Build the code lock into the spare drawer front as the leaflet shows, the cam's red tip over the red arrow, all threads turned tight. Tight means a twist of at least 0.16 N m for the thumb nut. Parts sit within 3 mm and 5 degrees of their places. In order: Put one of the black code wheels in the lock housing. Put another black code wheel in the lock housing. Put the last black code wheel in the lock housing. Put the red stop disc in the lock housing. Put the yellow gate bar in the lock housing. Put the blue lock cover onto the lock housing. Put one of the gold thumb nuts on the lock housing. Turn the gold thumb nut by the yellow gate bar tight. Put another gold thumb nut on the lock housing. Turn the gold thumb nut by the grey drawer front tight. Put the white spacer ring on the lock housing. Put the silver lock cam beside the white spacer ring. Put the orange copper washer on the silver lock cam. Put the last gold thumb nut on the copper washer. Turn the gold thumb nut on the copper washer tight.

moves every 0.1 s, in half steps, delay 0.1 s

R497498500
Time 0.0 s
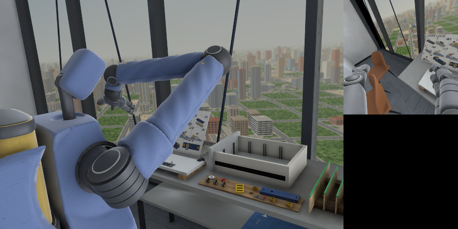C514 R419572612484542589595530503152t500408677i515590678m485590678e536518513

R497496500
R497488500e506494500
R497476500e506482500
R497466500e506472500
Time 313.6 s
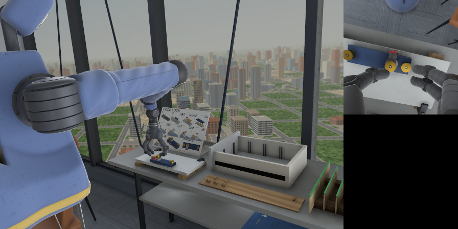C514 R464656636500600500414500551048t500464659i515534660m485534660e496528541

R485498464t500503500e519494488
R476496470
R475498477t500505499
R499498482
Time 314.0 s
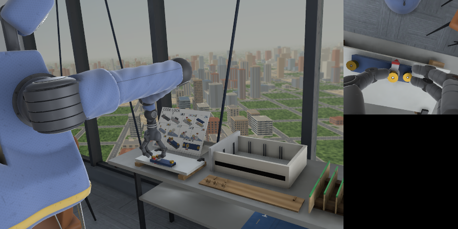C514 R462656629499600500414500551048t500463659i515534660m485534660e500526538

R523500483t500504499
R534498498500498500500t500501499
R527498513500496500500t500499500
R513496513
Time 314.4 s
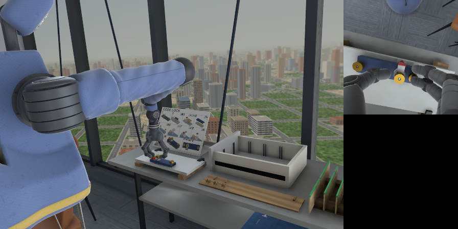C514 R466656628499600500414499550044t500467658i515534660m485534660e504526535

hold
hold
hold
R499498499
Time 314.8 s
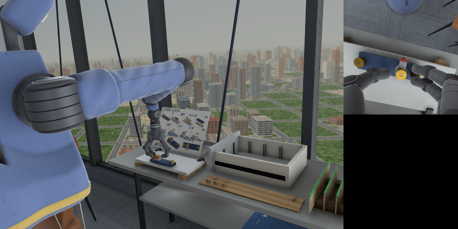C514 R467656629499600500413500550045t500466658i515534660m485534660e503526536

hold
Rt500505500i500496500m500496500
Rt500506500m500495500
R497500500t500506500i500496500m500495500
Rt500504500i500496500m500495500
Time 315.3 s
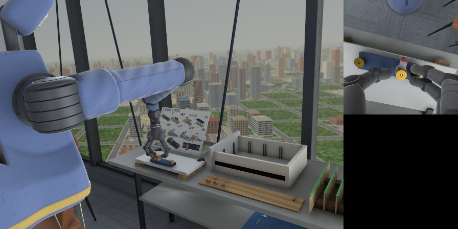C514 R468656629499600500413500550038t500470658i515530660m485530660e503526536

R499498499i500496500m500495500
Rt500502500i500496500m500495500
Rt500502500i500496500m500495500
Rt500502500i500496500m500495500
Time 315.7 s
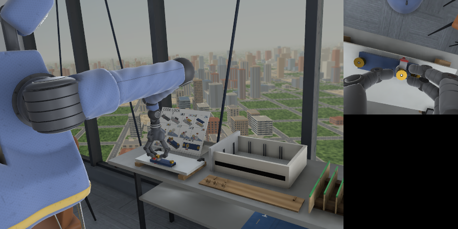C514 R468656629499600500413500550029t500474658i515526659m485524660e503526536

Rt500503500i500496500m500495500
Rt500503500i500496500m500495500
Rt500503500i500496500m500495500
Rt500504500i500496501m500495500
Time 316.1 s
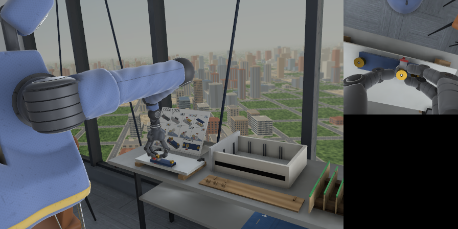C514 R468656629499600500413500550021t500476659i515521659m485519660e503526536

Rt500504500i500496501m500501500
Rt500504500i500496501
Rt500499500i500495500
Ri500494500
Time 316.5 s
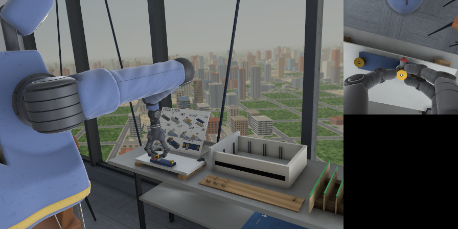C514 R468656629499600500413500550016t500480659i515517661m485520660e503526536

Rt500502499i500498499m500497499
Rt500507497i500496497m500494498
Rt500508496i500496496m500494497
Rt500506497i500496497m500496498
